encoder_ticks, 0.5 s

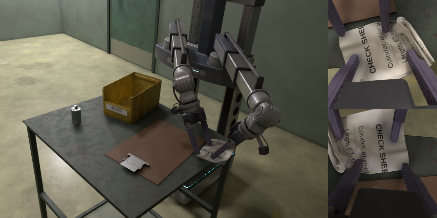R joints -43 203 203 23 -70 -50, 635 505 16, 0 51 -86, 100 -1 -1, 64. L joints 43 175 182 24 -110 -128, 606 563 16, 0 -51 -86, -100 0 0, 78. Torso joints 511. Camera 1398 955 623, -67 -58 -47, -68 72 9
1555,203,203,2315,1254,1476,64,2535,175,182,2318,792,588,78,511

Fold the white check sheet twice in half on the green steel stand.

1562,198,198,2362,1286,1452,64,2535,175,183,2318,793,586,79,511
